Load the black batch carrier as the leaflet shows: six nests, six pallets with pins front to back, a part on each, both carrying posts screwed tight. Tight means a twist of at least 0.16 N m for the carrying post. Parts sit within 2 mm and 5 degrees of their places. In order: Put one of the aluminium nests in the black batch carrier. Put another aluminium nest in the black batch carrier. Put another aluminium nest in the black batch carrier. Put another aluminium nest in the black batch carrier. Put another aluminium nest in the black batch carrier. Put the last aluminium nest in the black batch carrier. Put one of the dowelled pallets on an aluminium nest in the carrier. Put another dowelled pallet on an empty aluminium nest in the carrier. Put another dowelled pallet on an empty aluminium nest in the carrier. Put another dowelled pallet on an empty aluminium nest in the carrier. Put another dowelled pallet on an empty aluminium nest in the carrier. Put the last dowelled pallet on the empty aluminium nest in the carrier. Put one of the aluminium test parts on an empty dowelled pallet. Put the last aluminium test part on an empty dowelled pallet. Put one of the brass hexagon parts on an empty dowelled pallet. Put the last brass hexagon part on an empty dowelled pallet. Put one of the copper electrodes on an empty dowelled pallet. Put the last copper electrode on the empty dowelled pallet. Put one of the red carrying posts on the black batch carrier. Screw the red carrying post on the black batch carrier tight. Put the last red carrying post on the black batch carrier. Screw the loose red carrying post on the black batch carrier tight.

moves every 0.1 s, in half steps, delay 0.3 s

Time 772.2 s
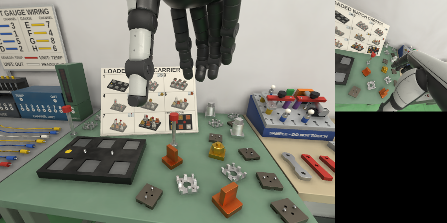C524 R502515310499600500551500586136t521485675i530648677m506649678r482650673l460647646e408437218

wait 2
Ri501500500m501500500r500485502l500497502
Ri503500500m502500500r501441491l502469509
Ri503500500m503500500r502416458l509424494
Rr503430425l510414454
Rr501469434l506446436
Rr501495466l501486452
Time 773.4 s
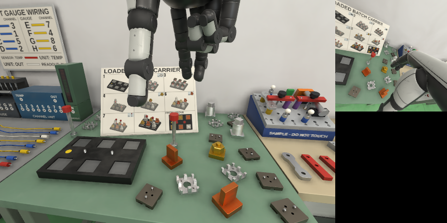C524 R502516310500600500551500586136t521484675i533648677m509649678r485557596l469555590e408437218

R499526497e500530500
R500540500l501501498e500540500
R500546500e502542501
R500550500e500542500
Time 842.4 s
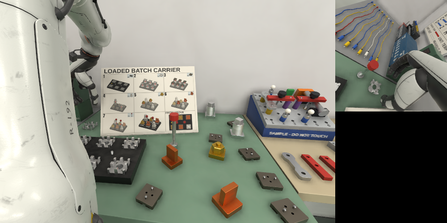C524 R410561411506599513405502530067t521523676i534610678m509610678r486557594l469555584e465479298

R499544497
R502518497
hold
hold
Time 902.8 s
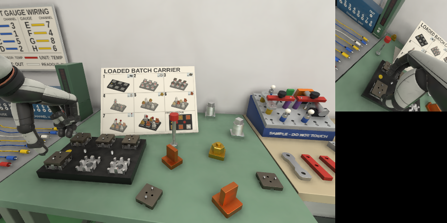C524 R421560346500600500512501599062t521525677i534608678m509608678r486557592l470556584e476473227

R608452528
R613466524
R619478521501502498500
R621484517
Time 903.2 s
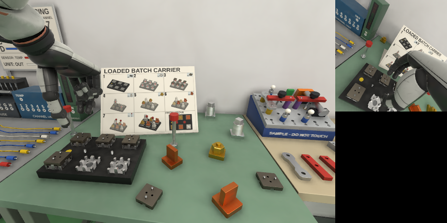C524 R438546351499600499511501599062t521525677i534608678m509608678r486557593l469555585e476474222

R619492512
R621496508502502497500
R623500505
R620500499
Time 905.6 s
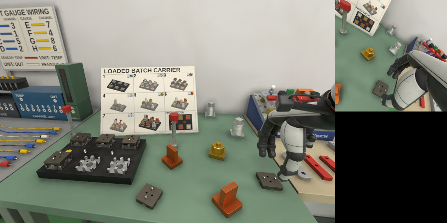C524 R570577331499600500514500599062t521525677i534608678m509608678r486558593l469555585e488474248

hold
hold
hold
hold
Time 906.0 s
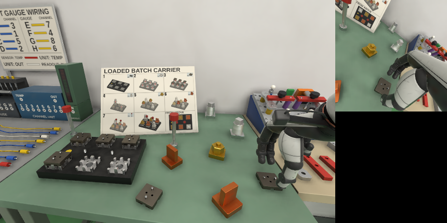C524 R570581330500600500514500599062t521525677i534608678m509608678r486558593l469555585e489475249

R497498501
R496498500
hold
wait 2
R498516499
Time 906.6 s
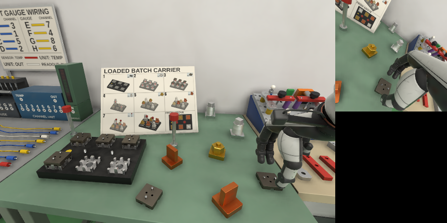C524 R570580331500600500514500599062t521525677i534608678m509608678r486558593l469555585e489475249

R498532499
R498540499
R500534500502502501500
R498522499
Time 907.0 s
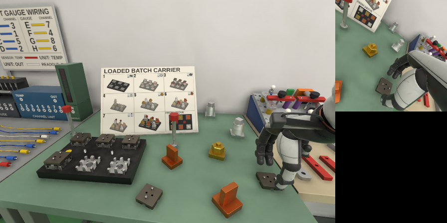C524 R570583330500600500514500599062t521525677i534608678m509608678r486558593l469555585e489475249

R498508499500500500500t500501500
hold
hold
Rt500503500i500497500m500498500
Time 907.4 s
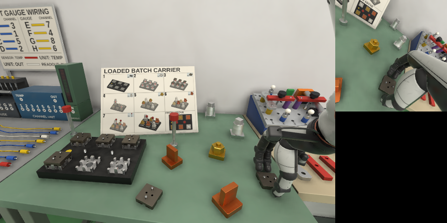C524 R570588331499600500515500599062t521525677i534608678m509608678r486557593l469555585e492476250

Rt500505500i500495500m500495500
hold
Rt500506500i500494500m500495500
Ri500494500m500495500
Rt500506500i500494500m500495500
Rt500506500i500494500m500501500
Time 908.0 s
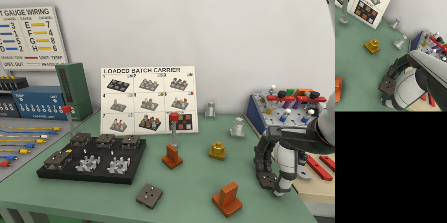C524 R570588331499600500515500599058t521525677i534604678m509603678r486557593l469555585e492476250

Rt500507500i500494500
Rt500507500i500497500
Rt500508499i499499499
Rt501510498i499495498m500496499r500500499l501500499
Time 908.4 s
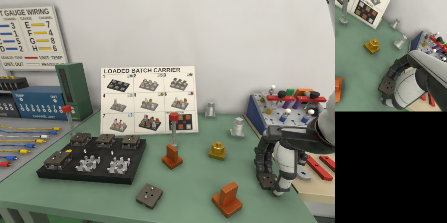C524 R570588331499600500515500599051t521527677i534599678m509599678r486557593l469555585e492476250

Rt501516497i499490498m500493498r500500496l501501496
Rt502522495i499487497m500490497
Rm500493498r500500496l501501496
Rr500500496l501501496
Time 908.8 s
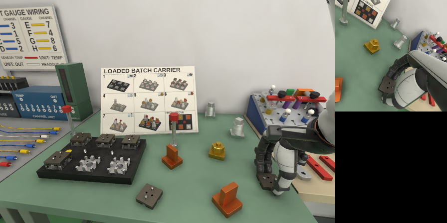C524 R570588330499600499515501599048t521529677i534598678m509600677r486557593l470555584e492476250

R498504499t502521496r500500496
R497488498r500501496l500501497
R493468501r500501496l500501497
R476440502501508498500
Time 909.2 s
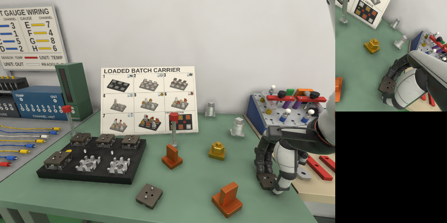C524 R570588331499600500515500599046t521530676i534597678m509598677r486557587l470557578e492476250

R452428503500516500500r499501496l500501497
R424438505500526500500
R407456507500532500500
R408472508500530500500m499493498r500502498l500501499
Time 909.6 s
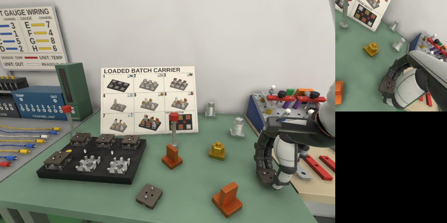C524 R568582331499600500517500598046t521531677i534597678m509598677r486558583l470558575e487474248

R418482507500526500500
R423486507500524500500
R427490507499524502500
R433494506499522502500
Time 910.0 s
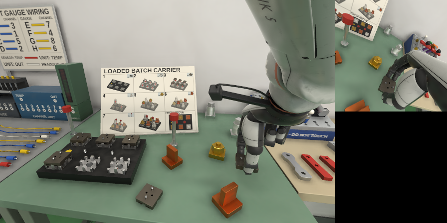C524 R550572332500600501538500592045t521531677i534597678m509598677r486559580l469559573e469472236

R433496506499522502500
R433494506499522502500
R430496507499524502500
R430498507499524502500
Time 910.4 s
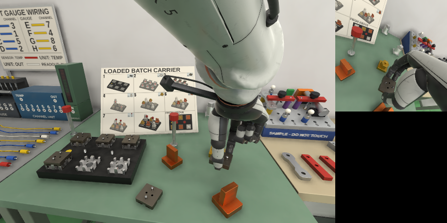C524 R534570334500600500555500584045t521531677i534597678m509598677r486560579l469560573e460473225

R424498508499526502500
R413500508499530502500
R406498509499532502500
R400498510499534502500
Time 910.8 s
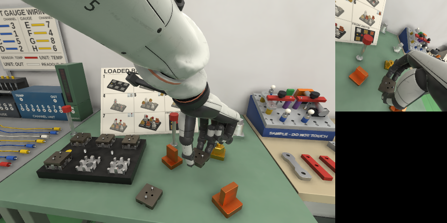C524 R516570335500600500571500570045t521531677i534597678m509598677r486560579l469560573e462475215

R398500510498534503500
R394504509497534505500
R387504510497538505500
R386504512495538504500
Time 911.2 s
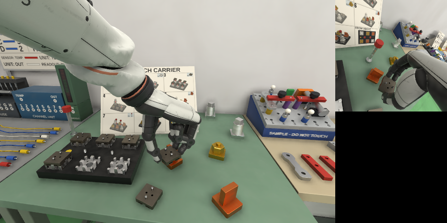C524 R496569337502600502586498550045t521531677i534597678m509598677r486560579l469560573e471474217

R388504511495538504500
R384506511495538504500
R385508509497538505500t504521496r499501500
R394512509497536505500
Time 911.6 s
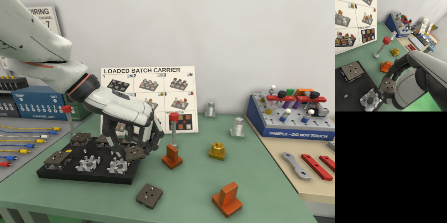C524 R474569339502600502596497527045t521531677i534597678m509598677r486560579l469560573e472472230

R407516507497532505500
R438520504496520507500
R472524500497510505500
R494516499
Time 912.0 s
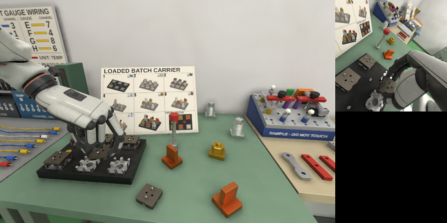C524 R447571341503600502600497496045t522531677i534597678m509598677r485561580l469560573e460474254

R499506497
hold
hold
R501498498499500502500
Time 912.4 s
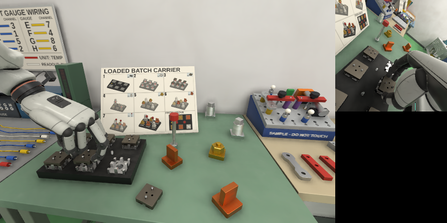C524 R441575342502600501599498488045t522531677i534597678m509598677r485561580l469560573e457475258

hold
R503500499
R505502498500498500500
R505504498
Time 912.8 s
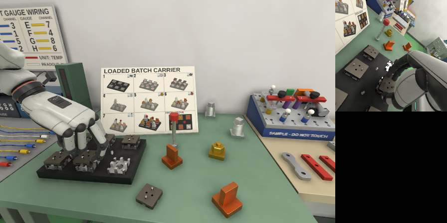C524 R441575342501600500599499488045t522531677i534597678m509598677r485561580l469560573e457475258

R504504497500498500500
R503504499
R501506498t502521496
R501508498
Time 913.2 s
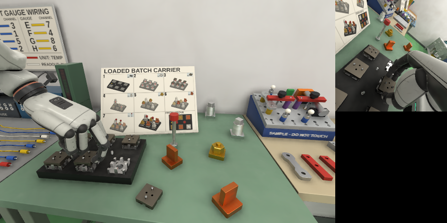C524 R441576342501600500599499489045t522531677i534597678m509598677r485561580l469560573e457475258

hold
hold
Rt501518497i498490498m500494498
R503498499t501507499i499496499m500498499
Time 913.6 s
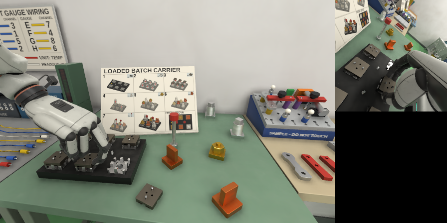C524 R441578342501600500599499490045t521531677i534597678m509598677r485561580l469560573e457475258

R503496499t500499500i500501500m500501500
R501496498t500499500m500501500
R501496498t500499500i500502500m500502500
Rt500498500i500502500m500502500
Rt500496500i500505500m500504500r500500501l500500501
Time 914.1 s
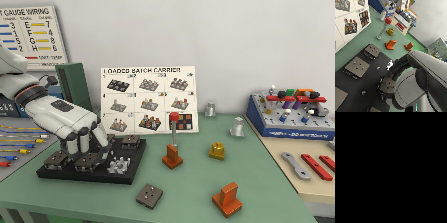C524 R442578342501600500599499490048t521529677i534599678m509599677r485561580l469560573e457475258

Rt500495500i500508500m500506501r500500504l500500504
Rt500497500i500506500m500506501r500498505l501497507
Rt500499500r500497509l502495506
R504498497t500501500r500499506l501497505
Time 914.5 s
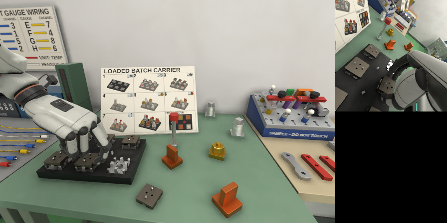C524 R441578342501600500599499490055t521526677i534603678m509602677r485561580l468560573e457475258

Rr500501505l501498504
Rr500500503l501500502
R503500499r500500503l501500503
Rr500499502
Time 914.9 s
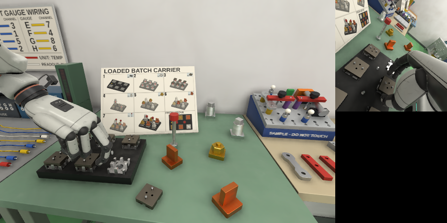C524 R442577342501600500599499490061t521525677i534607678m509607678r486559590l469555582e457475258

Rr500499502
R501490498
R501478498r500499501
R513464493500502500500
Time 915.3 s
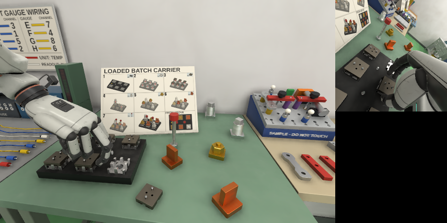C524 R442578342501600500599499490061t521525677i534607678m509607678r486558593l470555584e457475258

R535454483500508500500
R562456471502514501500
R588470458499520502500
R604484450500524500500
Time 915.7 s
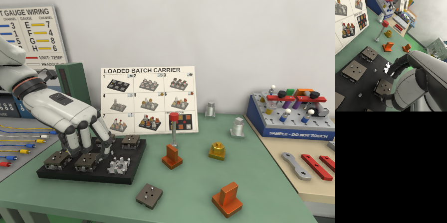C524 R444572341501600500599499488061t521525677i534607678m509607678r486557594l470555585e458475256

R606496450500526500500
R605506449498526499500
R605518449497526496500
R594534454497522496500
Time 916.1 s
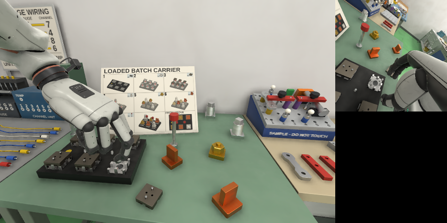C524 R463566332499600501596501473061t521525677i534607678m509607678r486557594l470555585e466472245

R572552465499516497500
R549556477499512497500
R525546489
R507528495
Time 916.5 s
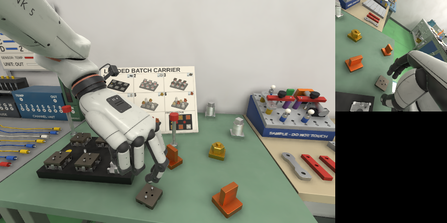C524 R485574321498600501590502456061t521525677i534607678m509607678r486557594l470555585e470472235

hold
R501502498499502497500
hold
hold
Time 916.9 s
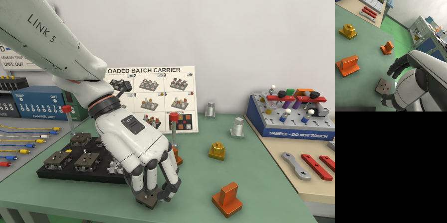C524 R488580319499600500589501454061t521525677i534607678m509607678r486557594l470555585e470472237

hold
R500516500500498500500
R500532500
R500538500
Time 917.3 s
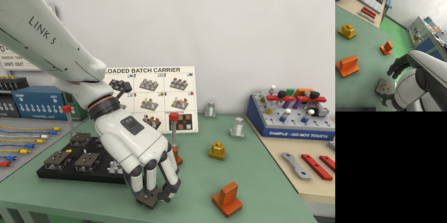C524 R488580319500600500588500453061t521525677i534607678m509607678r486557594l470555585e470472238

R500534500500500500500
R500522500
hold
hold
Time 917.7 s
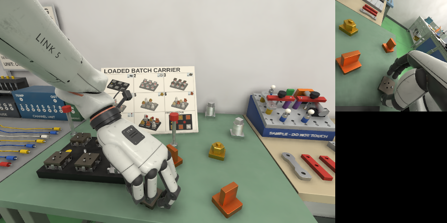C524 R488587320500600500589500454061t521525677i534607678m509607678r486557594l470555585e469472241

Rt501505500i500495500m500495500
hold
Ri500494500m500495500
Rt501506500i499494500m500495500
Rm500495500
